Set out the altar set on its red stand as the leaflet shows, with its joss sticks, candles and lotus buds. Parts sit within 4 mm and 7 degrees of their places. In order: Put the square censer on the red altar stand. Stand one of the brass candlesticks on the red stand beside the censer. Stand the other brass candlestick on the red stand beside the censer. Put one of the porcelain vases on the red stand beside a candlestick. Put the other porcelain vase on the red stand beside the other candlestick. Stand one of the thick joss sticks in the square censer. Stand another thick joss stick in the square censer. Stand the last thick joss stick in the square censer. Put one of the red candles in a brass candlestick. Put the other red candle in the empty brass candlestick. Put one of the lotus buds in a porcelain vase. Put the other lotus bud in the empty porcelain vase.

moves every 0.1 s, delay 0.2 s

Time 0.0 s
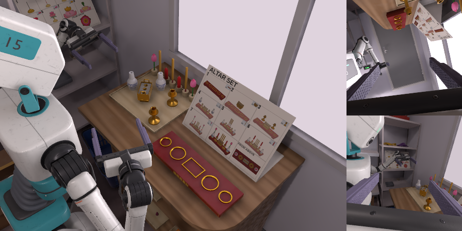C545 R455684425465507593594504535128e465753354 L426699534570513430572486569128e331741554

hold
R500498500 L500498500
R500493500e500493500 L500493500e500493500
R500486500e499486500 L500486500e500486500
R500480500e500480500 L500480500e500480500
R500476500e502476499 L500476500e501477501
R500475500e503475498 L500475500e501476501
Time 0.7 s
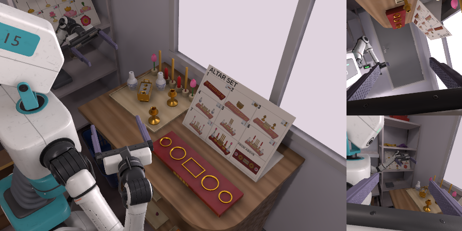C545 R455677425465507593594504535128e465747354 L426692534570513430572486569128e331736554

R500477500e501478499 L500478500e500479501
R500480500e500480500 L500480500e500480500
R500480500e500481501 L500480500e500480500
R500480500e500480501 L500480500e500480500
R500480500e499480500 L500480500e500480500
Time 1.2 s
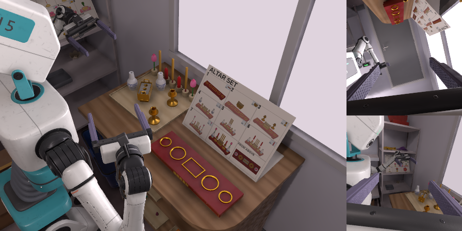C545 R455666425465507593594504535128e466735354 L426681534570513430572486569128e332724554

R500480500e499480500 L500479500e500480500
R500480500e500480500 L500479500e500480500
R500481500e500481500 L500480500e500480500
R500481500e499482501 L500482500e500481500
R500482500e498482501 L500483500e499481499
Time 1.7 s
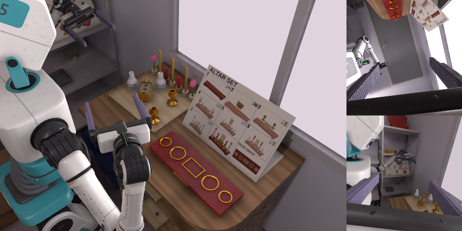C545 R455655425465507593594504535128e466723354 L426670534570513430572486569128e332712554

R500486500e496486503 L500486500e498483498
R500492500e497492503 L500492500e498490498
hold
hold
hold
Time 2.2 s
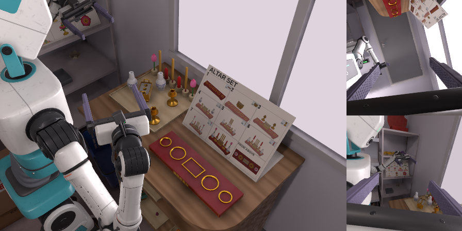C545 R455649425465507593594504535128e464718355 L426664534570513430572486569128e331706554

hold
hold
B500500498
B500500491
B500500480
R500500499 B500500469
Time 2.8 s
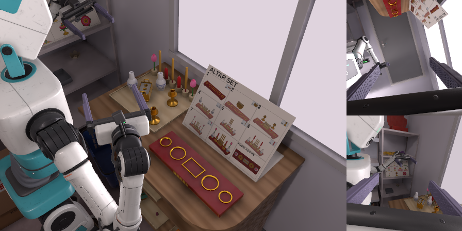C545 R455649425466507594594504534128e464717354 L427664534569513429572486568128e332706554

L501500499 B500500460
B500500452
B500500444
B500500436
B500500431
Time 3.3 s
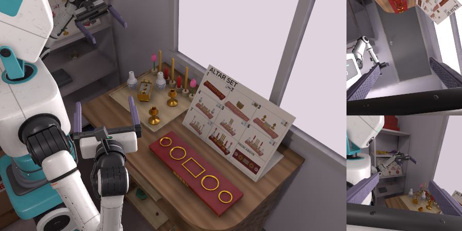C545 R453649411482507598598504518128e450717340 L443664523557513419582486555128e352706559

L501499499 B500500426
B500500423
B500500421
R499500499 B500500421
L499500500500500500500 B500500422
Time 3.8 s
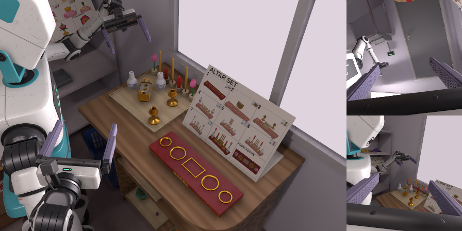C545 R443649389510507599599504490128e421717322 L466664500532513406594486530128e389706559

R500500500 B500500425
B500500428
B500500433
L500500501 B500500439
B500500447
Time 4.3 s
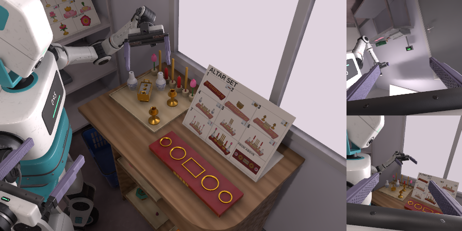C545 R427649370539507592592504460128e388718313 L481664468502513401599486500128e423706549

B500500455
B500500465
R501500501 B500500474
L500500501 B500500484
L500500502
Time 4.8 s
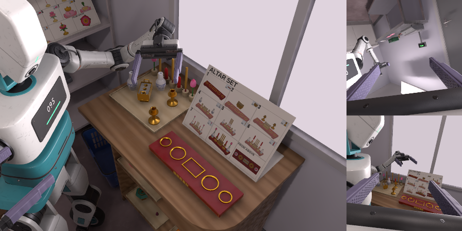C545 R418649363551507586585504448128e368718312 L485664453488513402598486486128e441706540

hold
hold
hold
hold
hold
L500497499499500501500
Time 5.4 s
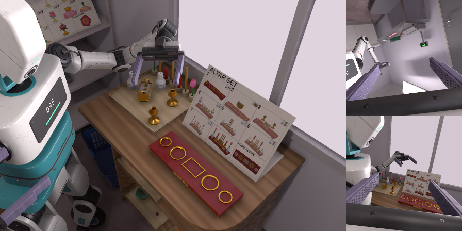C545 R417649362552507585585504448128e367718312 L485664453487513402598486486128e442706539

L499492497498499503500
L499487496497499506500e500495504
L499482495496499508500e500493506
L499478494495498511500e500493505
L498473493493498514500e499492506
L498470492492498516500e499491507
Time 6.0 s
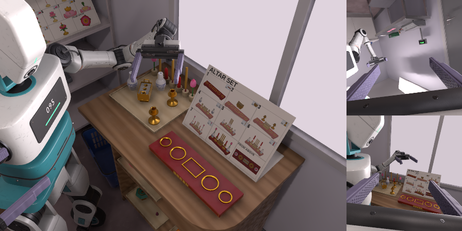C545 R417649362552507585585504448128e367717311 L484657451488507401599496488128e442703541

L499467492491498519500e499490507
L500463493490498522500e498488508
L501461495489499526500e497487510
L503460496488499529500e497486510
L507460498487500532500e496484511
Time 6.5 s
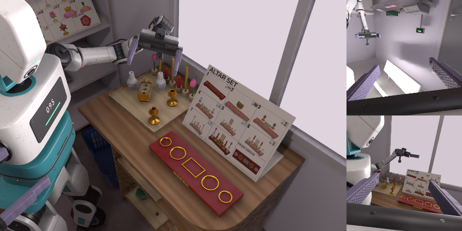C545 R417649362552507585585504448128e367718312 L484639446493487401595529489128e441696545

L511461500486500535500e495484511
L517464503485500538500e494485511
L522468507484500540500e492483512
L528474510482500543500e491483512
L534482514481500545500
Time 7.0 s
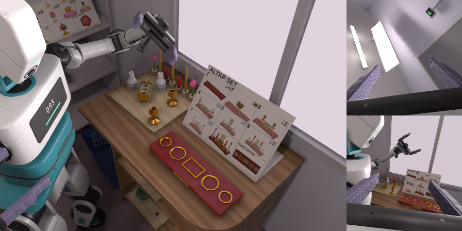C545 R417649362552507585585504448128e367717311 L490619446510462408558577474128e439687551

L539491519479499547500
L543501524477498548500
L545513529476496548500
L546524535474494548500e484484512
L543536540472491548500e483484511
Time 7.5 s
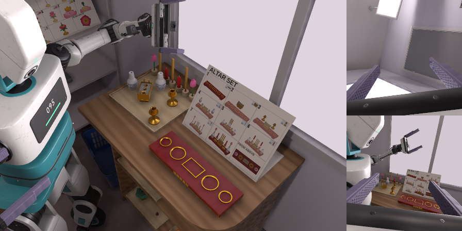C545 R417649362552507585585504448128e367718311 L510614457550454427485579440128e432679557

L536544543469490547500e483485510
L525546541467490544500e485489509
L515545537465491540500e487493506
L507544532465490536500e489494506
L501545529466489533500
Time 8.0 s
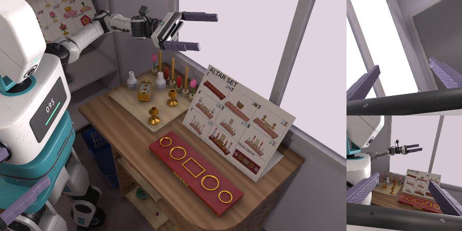C545 R417649362552507585585504448128e367718311 L528635478589482458458502409128e424672562

L496547529468487531500
L493558533470483531500
L488577543475477534500
L480596555484473537500
L469601561493473538500
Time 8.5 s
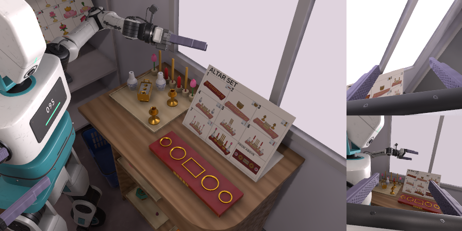C545 R417649362552507585585504448128e367718312 L526668499595528487511430429128e417670565

L456594560497474537500
L446582554499475534500
L440569547500477531500e490497503
L438556539501480529500e491498502
Re500500500 L440543532501482526500e492503502
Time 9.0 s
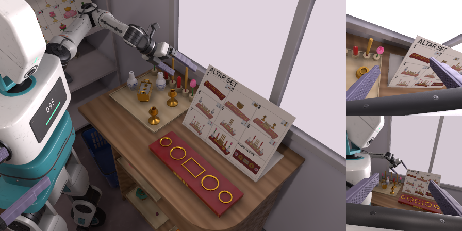C545 R417649362552507585585504448128e367718311 L504713526562577519575451455128e409667567

L444532526502484522500e493503502
L445528523502486521500e493503502
L455520517502489517500e494502502
L468512510501492512500e497501501
L478507506501494508500e498500501
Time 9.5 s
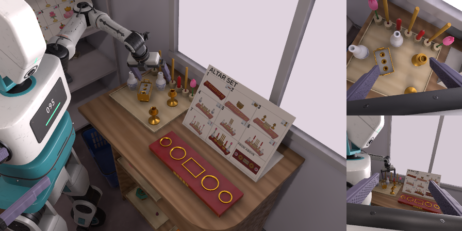C545 R417649362552507585585504448128e367718311 L473733541517593532597489480128e404667567

L487503504501497505500e499500501
L495501502e500500501
Le501501500
hold
hold
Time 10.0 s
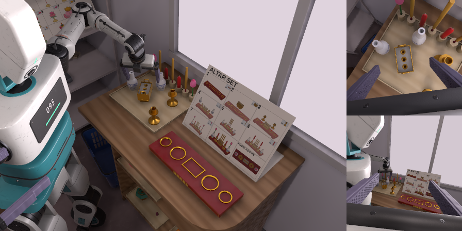C545 R417649362552507585585504448128e367718312 L465735543504594534599500487128e403667568

L500513500500500500460
L500526502500500500460
L501533506500500500460
L501535509
L501533510499500500469
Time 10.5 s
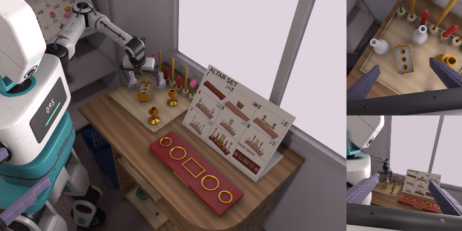C545 R417649362552507585585504448128e367718311 L465743544504594534599500488122e404668567

L501527510499500500474
L501521508
L501515505
L500508502
hold
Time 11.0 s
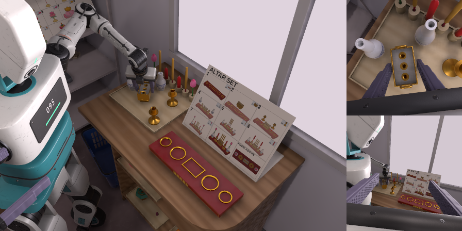C545 R417649362552507585585504448128e367717311 L465758549504594534599501488064e406668567

hold
L501499500500500500486
hold
L500500500
hold
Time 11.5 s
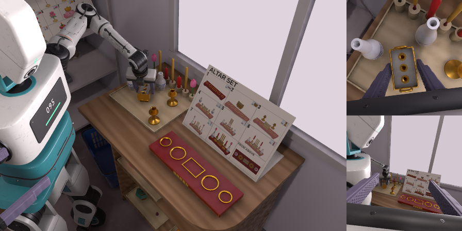C545 R417649362552507585585504448128e367717311 L466759549504594534599500488062e406668567

hold
hold
L500500500500500500493
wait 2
L500488500500501500504
L501476498500503500500
L505467492501508500500
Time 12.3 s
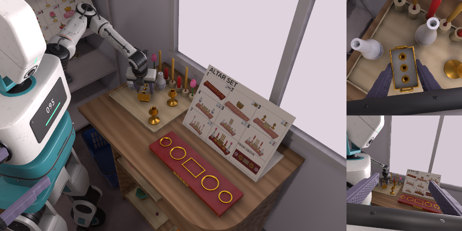C545 R417649363552507585585504448128e367718311 L465757549504594534599500487056e405668567

L508464485501514500500
L512466479500517500500
L514472475500518500500
L516477471500518500500
L517481469500518500500
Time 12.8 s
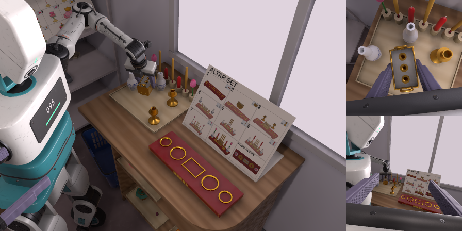C545 R417649363552507585585504448128e367717311 L470740541512594532593500463056e405667567

L517485468500518500500
L517489468500518500500
L517492467500518500500
L517494466500518499500e525502492
L517496466500518499500e525500492
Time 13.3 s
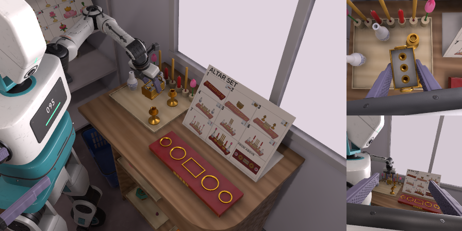C545 R417649363552507585585504448128e367717311 L480733524522594526575501433056e418670564

L517497466500519500500
L517498466500518500500
L517499465499518500500
L517501464499518500500
L517501464500518500500
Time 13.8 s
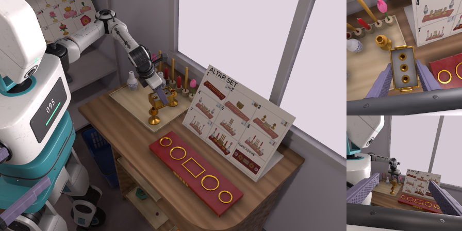C545 R417649362552507585585504447128e367717312 L491732503530594515544500410056e431672558

L517502465500518499500
L517502465500519499500
L516502465500519500500
L516503464500518500500e520502483
L516504465499518500500e518500483
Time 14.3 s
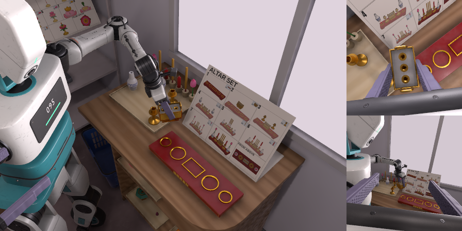C545 R417649363552507585585504447128e367717312 L500734484533594504510501401056e444674550

L517503465499518499500e518500481
L516503465500518499500
L515504466500518500500
L515505466499518500500
L515505466499518499500
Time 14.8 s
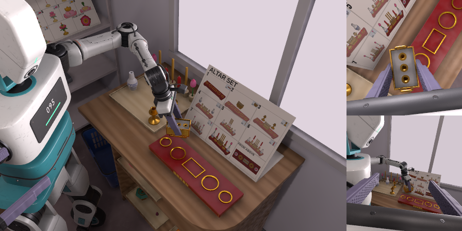C545 R417649362552507585585504447128e367717311 L509738465532594492476500403056e454675539

L514506467500518499500
L514507468500518499500
L513507469500518500500
L512508471500518500500
L511509475500517499500
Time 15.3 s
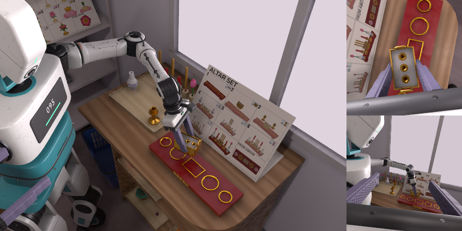C545 R417649362552507585585504447128e367717311 L517742447528594482444500417056e462679527

L509510479499516499500
L505510486499513499500
L503509491500510500500
hold
L500500499
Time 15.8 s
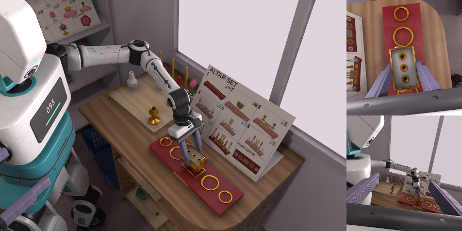C545 R417649362552507585585504447128e367717311 L521748439523594475426500432056e465682519

L499499500500500499500
Le500495502
hold
hold
L500501500
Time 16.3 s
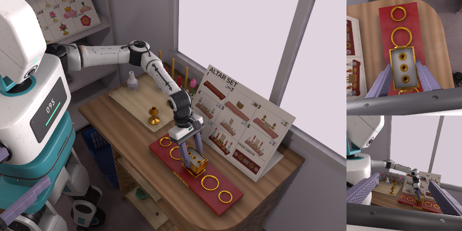C545 R417649362552507585585504448128e367717312 L521748439523594475426501433056e465681519

L501505499
L500506499
L500504500
L499502501
L498501501
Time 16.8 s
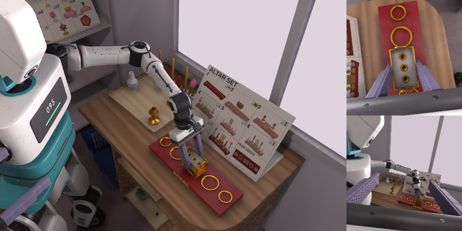C545 R417649362552507585585504448128e367718312 L521751438523594475426501433056e465682518

L498501500
L499502500500501500500
hold
hold
hold
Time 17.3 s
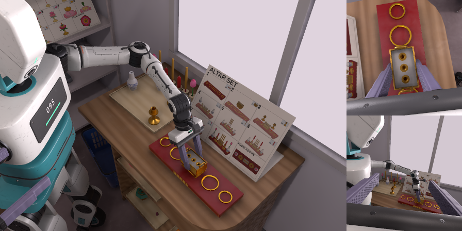C545 R417649362552507585585504448128e367717312 L521752438523594475425500434056e465683519

L500500500500500500516
hold
hold
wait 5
L500488500
L500475501
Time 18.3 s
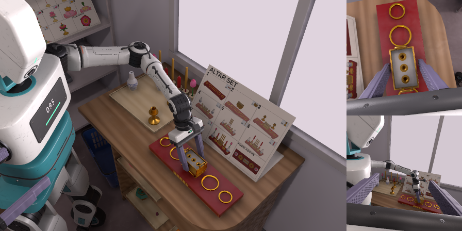C545 R417649362552507585585504448128e367718312 L521752438523594475425500434072e465683518

L499464501500499500500
L497460505500497500500
L489466519500494500500
L479478534500491500479
L474489542499489500500
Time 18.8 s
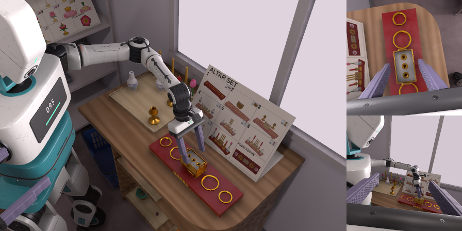C545 R417649362552507585585504448128e367718312 L520736440524594475427501431072e464676523

L472497544499489500500e473495543
L471502545500489500500e470495541
L471504546500490500500
L471505546500490501500
L471505545500490501500
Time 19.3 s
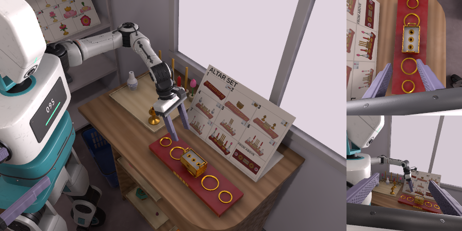C545 R417649362552507585585504448128e367718312 L505732463530593480442501418051e448674546

L471505545500490500500
L471506545500490500500
L471507545500490500500
L472508544500490500500
L474508541500490500500
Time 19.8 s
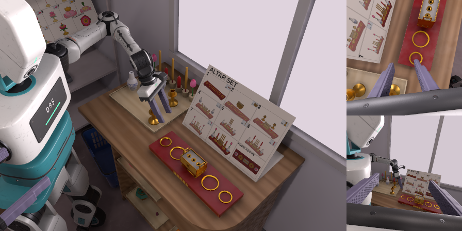C545 R417649362552507585585504448128e367718312 L489735488534593485459500409051e423671563

L477509537500491501500
L482513529500492501500
L488514520500493500500
L493509511
hold
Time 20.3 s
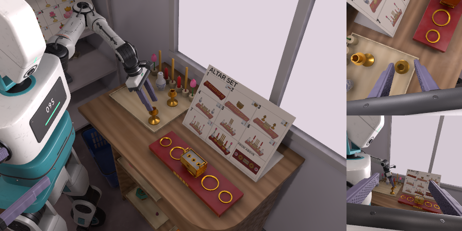C545 R417649362552507585585504448128e367717312 L476741508536593491476500403051e401666568

hold
hold
L503507499
L506514498
L507516498
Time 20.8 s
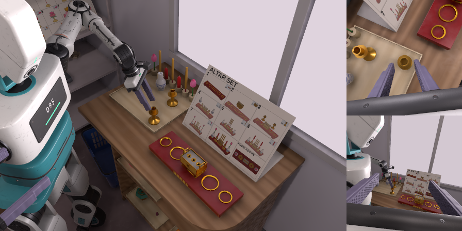C545 R417649362552507585585504448128e367717312 L475742509537593491477500403051e400666568

L506514499500499500484
L504511499
L503507500
hold
hold
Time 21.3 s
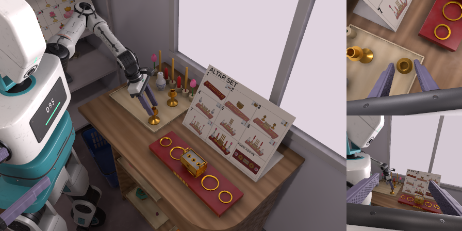C545 R417649362552507585585504448128e367717312 L479750508536593492478500402035e405668567

L500500500500500500484
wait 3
L500500500500500500492
hold
hold
L500488499500501500504
L501475498
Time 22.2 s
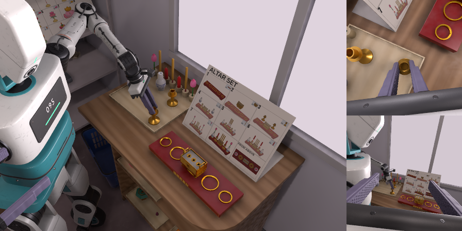C545 R417649362552507585585504448128e367717312 L479750508536593492478500402026e405668567

L506466492500501500500
L511462484500501500500
L517462474500502500500
L521464468500503499500
L523468464500503499500e549503484
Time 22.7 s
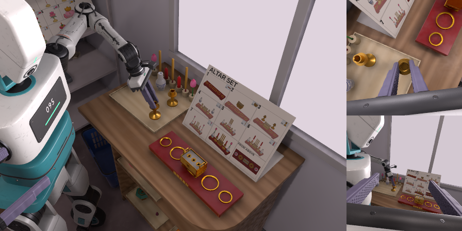C545 R417649363552507585585504448128e367717312 L482734503536593491476500403026e412669566

L525471462500503500500e550498478
L526473461
L526475461500502499500
L526477460500503499500
L526478459499503499500
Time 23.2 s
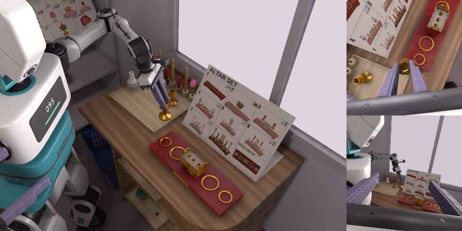C545 R417649362552507585585504447128e367717312 L497717481535593490471500404026e439668553

L527479458499503499500
L527481458500503500500e532490462
L528482458500503500500e529488459
L528484457500503499500e525489458
L528487457e522491456
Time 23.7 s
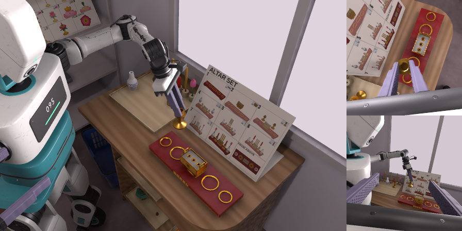C545 R417649363552507585585504447128e367717312 L510707461534593488466500406026e459664532

L529491456499503499500e518493457
L529498456499503499500e515496456
L528507458500503499500e512500456
L525521462500503499500e509507461
L521534469e506514469
